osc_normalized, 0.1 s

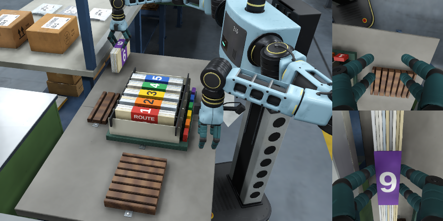R 496 -492 93, 0 0 -100, -93 38 0, 31, tips 19 -23 131, 19 24 131, -19 24 131, -19 -23 131. L 309 342 182, 0 0 -100, 25 97 0, 43, tips 19 30 131, 19 -30 131, -19 -29 131, -19 30 132. Base. Camera 582 962 811, -18 -76 -62, -98 21 2

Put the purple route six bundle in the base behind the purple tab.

[-0.016, 0.031, 0.135, 0.000, 0.000, 0.000, 0.72, 0.000, -0.006, 0.006, 0.000, 0.000, 0.000, 0.000, 0.000, 0.000, 0.000, 0.000, 0.000, 0.000, 0.000, 0.000, 0.000, 0.000, 0.000, 0.22, 0.000, 0.000, 0.000, 0.000, 0.000, 0.000, 0.000, 0.000, 0.000, 0.000, 0.000, 0.000, 0.000, 0.000, 0.000]
